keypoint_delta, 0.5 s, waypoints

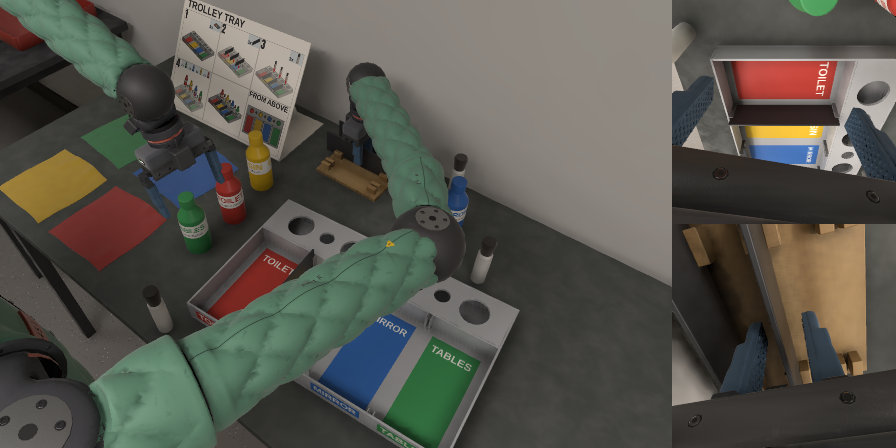R 67 873 1005, 0 100 0, -62 0 -78, 30. L -266 699 699, 18 98 -11, 72 -5 70, 110. Base. Camera 922, 0 75 67, 100 0 0

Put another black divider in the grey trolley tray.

R501500499 L500500500500500501500500501 B500500500
